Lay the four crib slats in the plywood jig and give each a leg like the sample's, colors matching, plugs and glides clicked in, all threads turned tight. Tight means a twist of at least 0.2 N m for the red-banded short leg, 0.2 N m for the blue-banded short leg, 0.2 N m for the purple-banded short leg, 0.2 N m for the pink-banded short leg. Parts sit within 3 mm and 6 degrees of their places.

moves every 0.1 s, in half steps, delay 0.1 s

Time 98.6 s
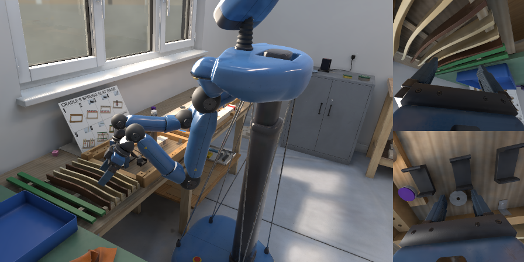C524 R419695574500600500588500453058e494638600 L415670509444582488521500402094e504678528

R502498501500500500460
R502498501500500500460
R500500500500500500460
hold
hold
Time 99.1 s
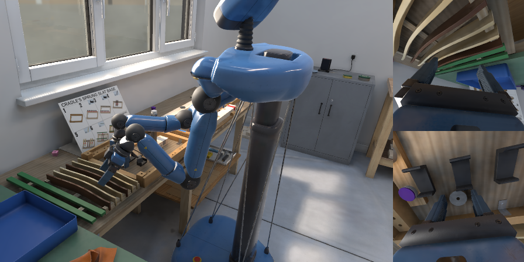C524 R419694574500600500588500453058e495638600 L415670509444582488521500402094e504678528

R500498500500500500460
R500498500500500500490
R500500500500500500490
R502500501500500500490
hold
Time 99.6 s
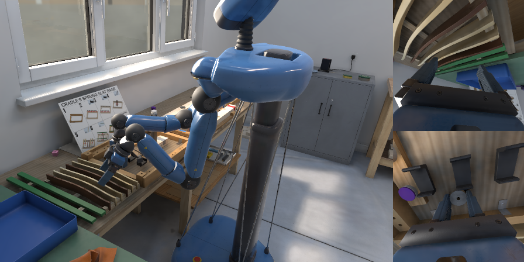C524 R419694574500600500588500453037e494638600 L415670509444582488521500402094e504678528

hold
hold
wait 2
R500490500
R497480500500502500500
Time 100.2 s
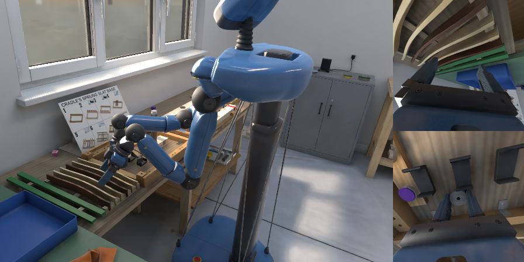C524 R419695574500600500588500453037e495638600 L415670509444582488521500402094e504678528

R486460502500514503500
R474438508498528506500
R469426529499542509500
R471422553497556510500
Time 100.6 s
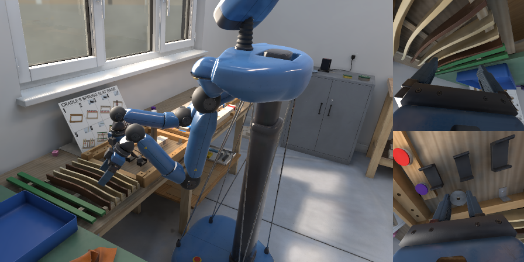C524 R415684575497600499580502440037e493636601 L415670509444582488521500402094e504678528

R475426576495566511500
R479434594493570513500
R483442601492568514500
R488448605491566513500
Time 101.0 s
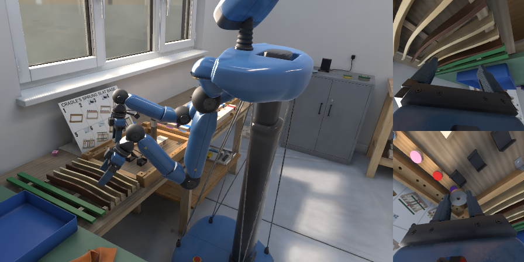C524 R410668593487599499541505409037e491637608 L415670509444582488521500402094e504678528

R493456609489562512500
R498466612489558512500
R504476614487554511500
R508488615486550509500
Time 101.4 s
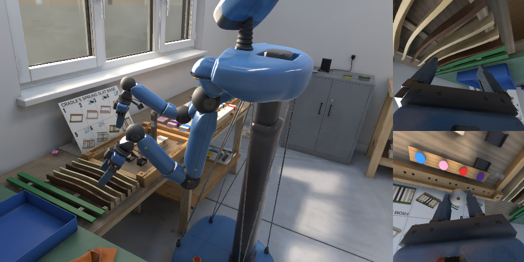C524 R408659618477597499495498400037e492640620 L415670509444582488521500402094e504678528

R517502613488544506500
R525514612489540502500
R533522608490538500500
R540528605490536500500
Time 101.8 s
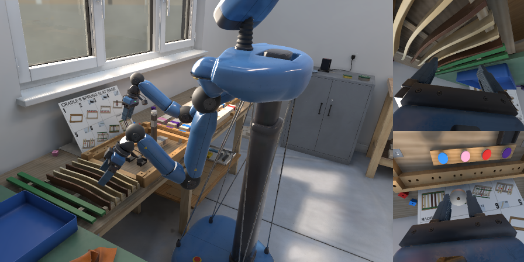C524 R412660640473596498466488407037e496645633 L415670509444582488521500402094e504678528

R541530594490530500500
R537528581493526500500
R528520557496518499500
R519512536498510499500
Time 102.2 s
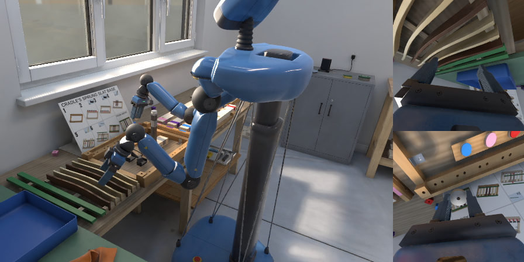C524 R420666661472596497444482419037e503651644 L415670509444582488521500402094e504678528

R508506516
R502500504500502500500
hold
hold
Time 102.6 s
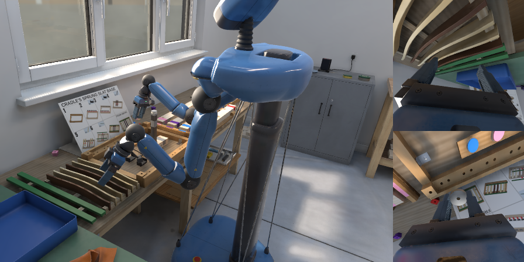C524 R423668666472596498440481422037e505652646 L415670509444582488521500402094e504678528

hold
R500494500e500492500 L500494500e502494501
R500482500e500482500 L500482500e502484501
R500470500e500470500 L500470500e502472501
R500462500e500462500 L502462501e502462501
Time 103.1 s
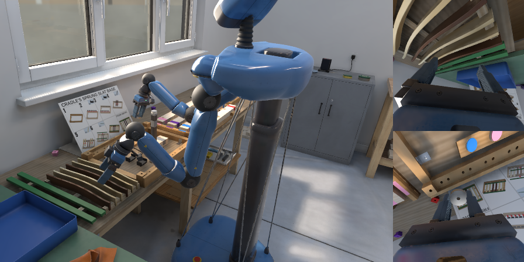C524 R423666666472596498440481422037e505650646 L415668509444582488521500402094e504676528

R501452498e497456500 L500452500e497458500
R501444498e494452501 L501444498e490456497
R500450500e497454500 L501450498e494458498
R500458500e500458500 L500460500e502460501
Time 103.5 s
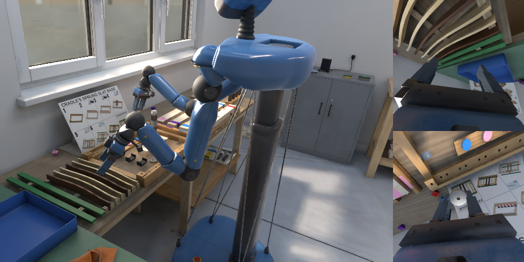C524 R423654666472596498440481422037e504641646 L415656509443582488521500402094e502667528

R502460501e500460500 L500462500e503460500
R502460501e500460500 L502458501e502460501
R500458500e500460500 L502458501e500460500
R501462498e500460500 L500462500e502460501
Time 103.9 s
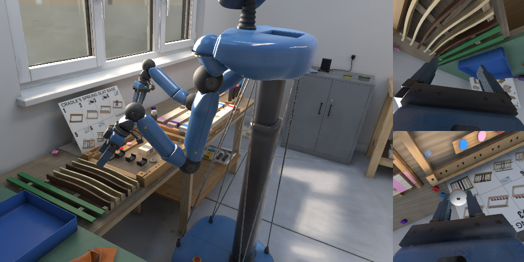C524 R423645666472596498440481422037e504631646 L415647509444582488521500402094e502658528

R501458498e500458500 L500458500e500460500
R500458500e500458500 L501458498e500460500
R500458500e500458500 L500460500e502460501
R502460501e500460500 L500460500e502460501
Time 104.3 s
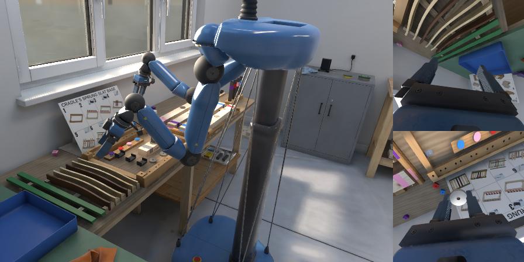C524 R423636666472596498440481422037e504622646 L415638509444582488521500402094e502648528

R502458501e500460500 L500458500e500460500
R500460500e500460500 L500460500e502460501
R500462500e500460500 L500462500e504460501
R501466498e501462498 L501466498e509460501
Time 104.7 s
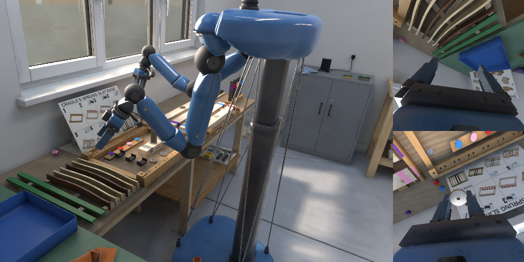C524 R423628666472596498440481422037e504613646 L415630509444582488521500402094e502639528

R501476498e504470498 L501476498e512466504
R500488500 L502488501
hold
hold
